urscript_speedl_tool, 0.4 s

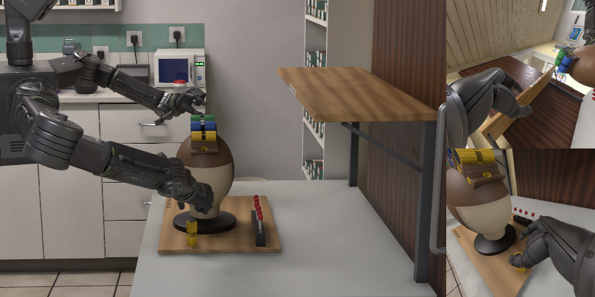R -76 542 1717, -27 70 66, 93 0 38, 24, tips 12 14 104, 12 65 105, 5 37 62, -9 34 55, -18 33 50. L -62 395 2203, 72 35 -60, -2 87 49, 21, tips 12 -16 105, 12 -62 105, 6 -37 62, -8 -34 56, -18 -33 50. Camera 661, 0 23 97, 100 0 0

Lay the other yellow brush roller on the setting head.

speedl(in_tool([-0.004, 0.001, 0.003, 0.00, 0.00, 0.00]), a=5) # right
rq_move(178) # right
set_thumb([0.000, 0.000, 0.000]) # right
set_index([0.000, 0.000, 0.000]) # right
set_middle([0.000, 0.000, 0.000]) # right
set_ring([0.000, 0.000, 0.000]) # right
set_little([0.000, 0.000, 0.000]) # right
speedl(in_tool([0.000, 0.000, 0.000, 0.00, 0.00, 0.00]), a=5) # left
rq_move(189) # left
set_thumb([0.000, 0.000, 0.000]) # left
set_index([0.000, 0.000, 0.000]) # left
set_middle([0.000, 0.000, 0.000]) # left
set_ring([0.000, 0.000, 0.000]) # left
set_little([0.000, 0.000, 0.000]) # left
